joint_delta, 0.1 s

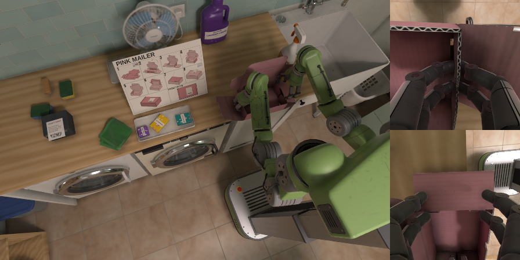R joints -10 -14 81 47 64 -153 -103, 496 -128 995, 0 0 -100, -100 6 0, 79, tips 18 -48 146, 18 47 147, -18 48 146, -18 -49 147. L joints -14 -12 66 57 46 -135 -29, 507 110 931, 8 6 -99, 4 100 6, 0, tips 19 8 145, 18 -6 146, -18 -5 146, -18 8 145. Torso joints 762. Base. Camera 64 549 2021, 34 -14 -93, -34 -94 2

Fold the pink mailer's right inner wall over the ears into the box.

R499505490504497503489499t500500500i500500500m500500500r500501500 L502502491498496506495501t500490496i498512495m498512495r498488495 B500500500
